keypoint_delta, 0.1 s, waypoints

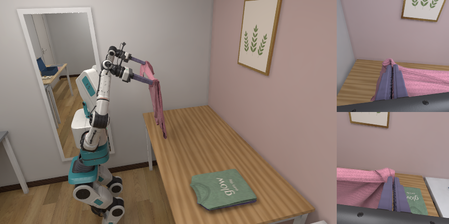R -117 380 1220, 89 42 16, 17 0 -99, 4. L -212 380 1750, 89 42 16, 28 -23 -93, 4. Base. Camera 1050, -1 43 90, 100 3 0

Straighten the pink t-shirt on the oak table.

R504502499500500494499500503 L503500503497504505499501496 B482500497
